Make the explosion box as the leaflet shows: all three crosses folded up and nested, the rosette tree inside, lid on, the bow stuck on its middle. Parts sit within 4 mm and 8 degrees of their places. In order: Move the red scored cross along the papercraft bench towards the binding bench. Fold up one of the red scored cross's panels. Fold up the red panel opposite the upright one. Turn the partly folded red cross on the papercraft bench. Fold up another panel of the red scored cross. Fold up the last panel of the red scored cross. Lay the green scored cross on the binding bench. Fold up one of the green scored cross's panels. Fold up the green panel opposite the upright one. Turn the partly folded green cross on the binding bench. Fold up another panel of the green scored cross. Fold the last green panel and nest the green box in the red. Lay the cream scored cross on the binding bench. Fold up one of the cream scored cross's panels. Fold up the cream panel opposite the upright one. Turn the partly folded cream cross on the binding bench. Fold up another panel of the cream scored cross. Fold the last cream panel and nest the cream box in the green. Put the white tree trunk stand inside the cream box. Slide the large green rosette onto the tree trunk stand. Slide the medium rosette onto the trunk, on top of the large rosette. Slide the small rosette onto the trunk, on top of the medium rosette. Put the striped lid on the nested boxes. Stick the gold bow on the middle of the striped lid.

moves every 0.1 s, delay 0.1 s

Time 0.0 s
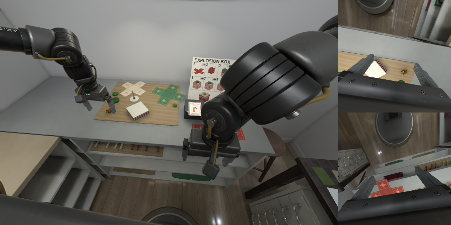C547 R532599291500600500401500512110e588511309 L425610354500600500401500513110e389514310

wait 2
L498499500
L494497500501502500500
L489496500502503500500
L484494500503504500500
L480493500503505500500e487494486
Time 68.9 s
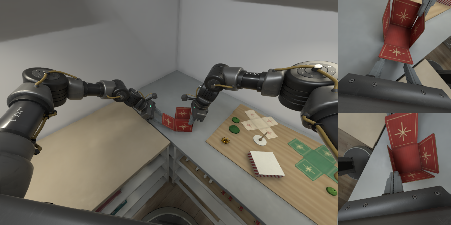C547 R532637358474597499501501600000e593549318 L496643371567574500500500400052e409561331

L539492499
L540504499
L537512499
L531518499
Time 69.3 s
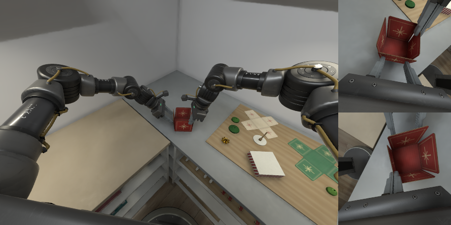C547 R532637358474597499501501600000e592549318 L510641371567575499499500400052e418560334

L524520499
L517519500
L513517500
L508516500
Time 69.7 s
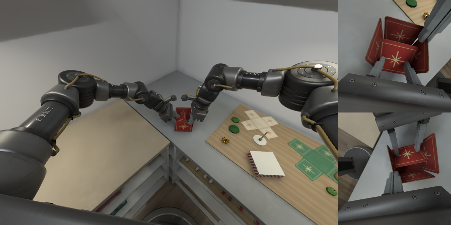C547 R532637358474597499501501600000e592549318 L519648371567574499499500400052e428565335

L505516500
L502512500
hold
hold
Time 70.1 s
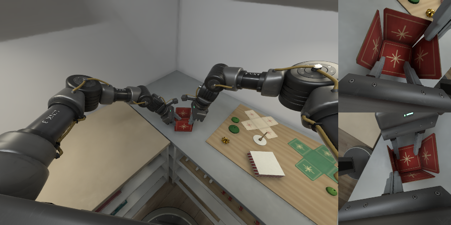C547 R532637358475597500501501600000e592549318 L521653371567574500499500400052e431569335

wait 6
L499501500
L494493500
L487484500
L477480501
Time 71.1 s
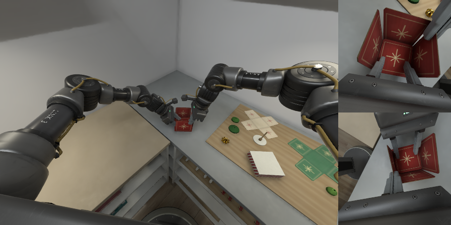C547 R532637358474597499501501600000e592549318 L519651371567574500499500400052e430569335

L470485501
L470494501
L475500500
L486503500
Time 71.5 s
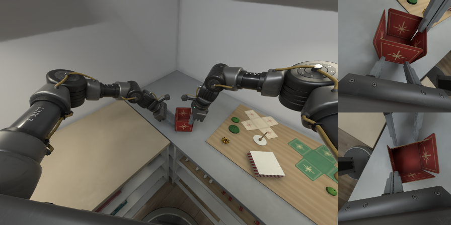C547 R532637358475597499501501600000e593549318 L509647371567574500500500400052e421564334

L494502500
hold
L500500500
hold
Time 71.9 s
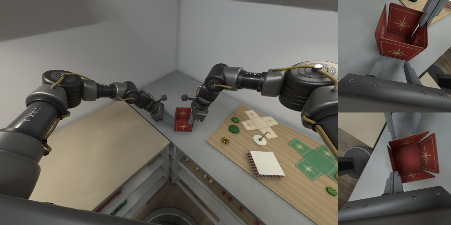C547 R532637358474597499501501600000e592549318 L507647371567574500500500400052e418564333

R500501500501500500500 L499499500
R501502496507500500500 L492496500
R502502490514500500500 L483490500e486490498
R502503486519500499500 L478477496500497500500e475480495
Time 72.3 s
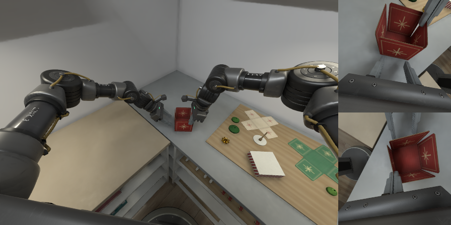C547 R532637357474597504501496600000e594549318 L505646371567574500500500400052e418564333

R501504485520500499500 L479462489500492500497
R500503489514500500500 L478456481500487501500
R500502494507500500500 L473457476500484501500
R500502498 L469459473499482501500
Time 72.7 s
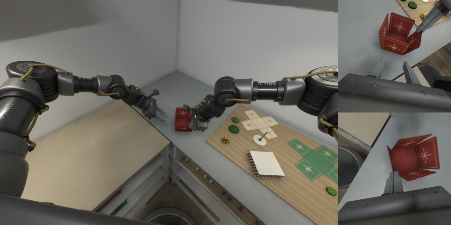C547 R532637353474593526501473596000e603550315 L496633366566575508512500401049e405555330

L468460473499482501497
L469461473499481501500
L470461473499481502500e468472475
L474466476499484501500e474474477
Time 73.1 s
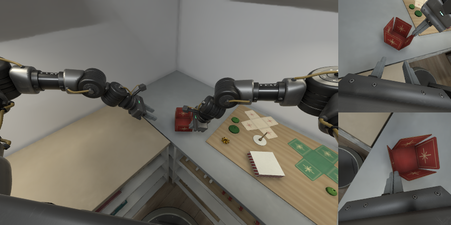C547 R532638352475593527501472596000e604550315 L484618355561576524536500407046e388546320

R501501500499500500515 L480474482499488501500
L488486490499493501500
L495494497
hold
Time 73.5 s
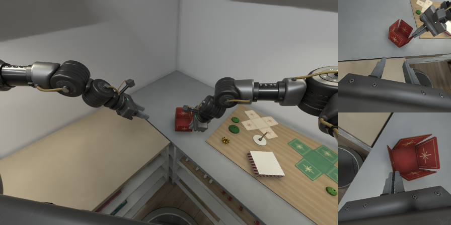C547 R533637352475593527501473596012e604550315 L477608349556576532549500413046e381538312

R500500500 L501500500500500500500
hold
hold
hold
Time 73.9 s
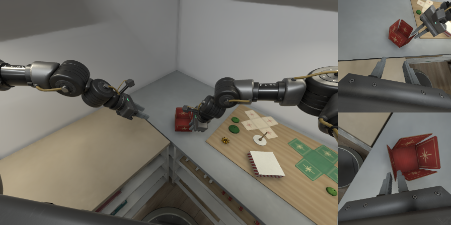C547 R532638352475593526501473596015e604550315 L477608349556577532550500413046e380538312

hold
R500491498
R500481495
R500475496
R503476497500501500506
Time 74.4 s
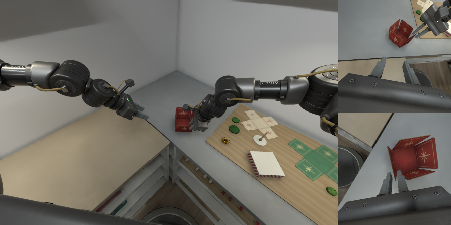C547 R532635351474593526501473596015e604548314 L477608349556577532550500413046e380538312

R515474493499509501500
R532474488498518503513
R550485481498528505500
R561499476498534506521
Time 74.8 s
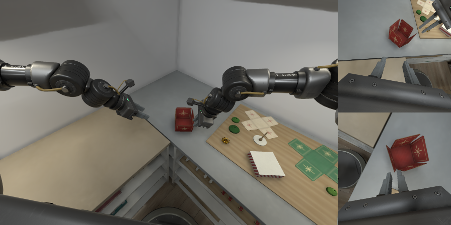C547 R538625349476593528512474596015e611541311 L477608349556577532550500413046e381538312

R566509474498537506500
R566511474498538506509e548508466
R566512475499538506500e544506464
R566511474501539506508e542506461
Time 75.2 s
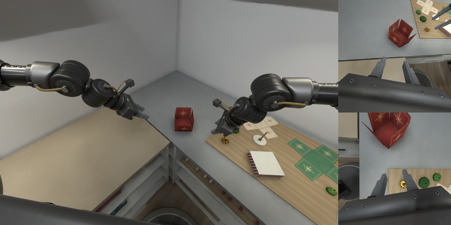C547 R562626340483592536556479580045e629543300 L477608349556577532550500413046e380538312

R567511474502539506500e540509459
R567510474503538506507e538510456
R567511474503538506500e534508456
R566512474504538505508
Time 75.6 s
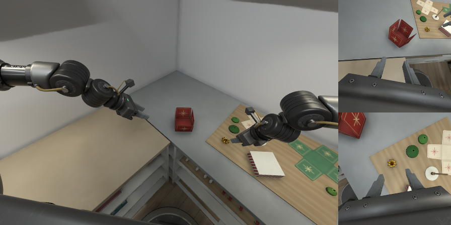C547 R588630331496590543590484542060e646547285 L477608349556576532550500413046e380538312

R565510475505538504500
R566510474505539503508
R567511474505539503500
R567511474506539502508
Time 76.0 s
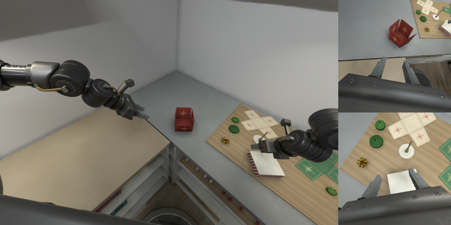C547 R613634321513588546599490492076e657550267 L477608349556577532550500413046e380538312

R567511474507539501500e513505466
R566510474507539500508
R566510475507539499500
R564510475506538499504
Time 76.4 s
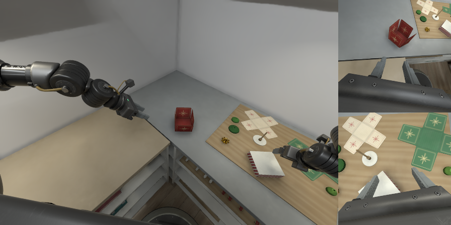C547 R639638312534585542582496443092e662553253 L477608349556577532550500413046e380538312

R554509479505532498500
R541507484504525498500
R522503492502513499500
hold
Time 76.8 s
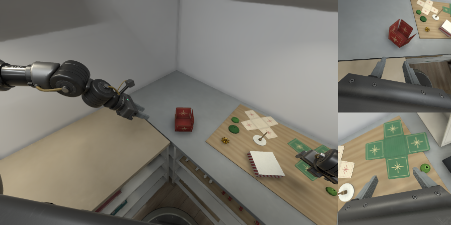C547 R660642304550581529550500413096e664555247 L477608349556577532550500413046e380538312

hold
R500499501500500499500
R500500501
hold
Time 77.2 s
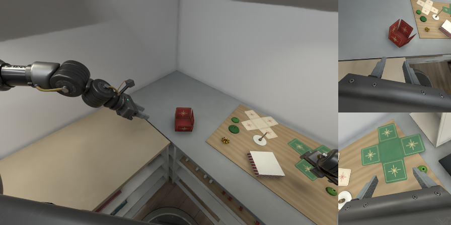C547 R663642303552581527546501411096e664555246 L477608349556577532550500413046e380538312

hold
R503511503499500500500
R505523506
R505527506
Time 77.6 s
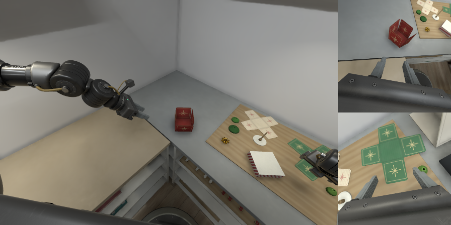C547 R663643304552581527546500411096e664556247 L477608349556577532550500413046e380538312

R502523503e498506507
R500516500
R499510499
R499505500
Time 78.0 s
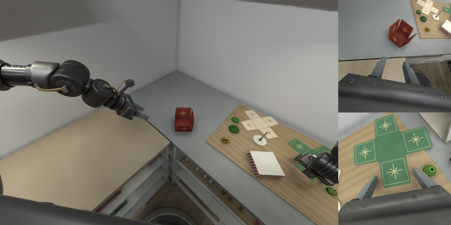C547 R664652305552581526546500411096e663558250 L477608349556577532550500413046e380538312

R500502500500499500470
R500502500
hold
hold
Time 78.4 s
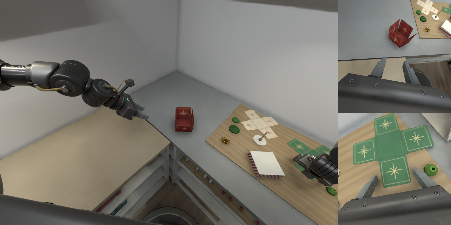C547 R664653305552581527546500411095e663559250 L477608349556577532550500413046e381538312

hold
hold
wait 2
R500496499
R500487499
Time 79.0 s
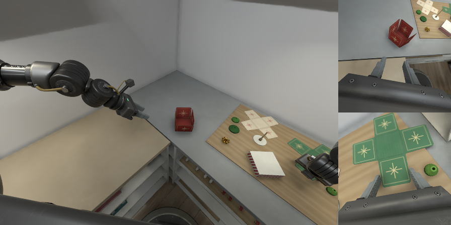C547 R664653305552581527546500411078e663559250 L477608349556577532550500413046e381538312

R499464501
R496444503500498500500
R481440513500489500500
R465451523500480500500
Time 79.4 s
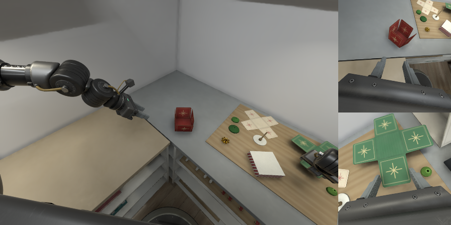C547 R663641305551581528547500412078e664555247 L477608349556577532550500413046e380537312

R450466532500471499500e497486515
R443476535500467500500e496486516
R438480533500464500500
R435480530500463501500
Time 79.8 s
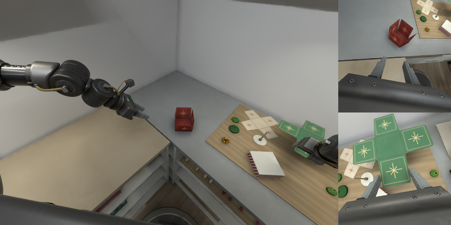C547 R647627316540581543573500432078e663549250 L477608349556577532550500413046e380538312

R433480526500463501500
R431481524500463501500
R431481520501463501500
R430481516501463501500e493493518
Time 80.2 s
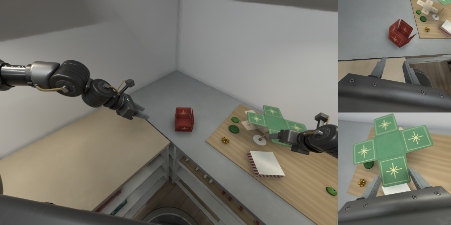C547 R622619326516581556596499474078e661546257 L477608349556577532550500413046e380538312

R429480511501463501500e492491519
R428480508500463501500e489489524
R428481504500463501500e487490526
R430482502500465501500
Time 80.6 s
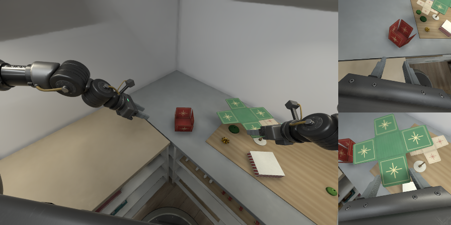C547 R595612330488581557598500522077e658543265 L477608349556577532550500413046e380538312

R441485499500470501500
R456488498500478501500
R476493498500488501500
R490497499
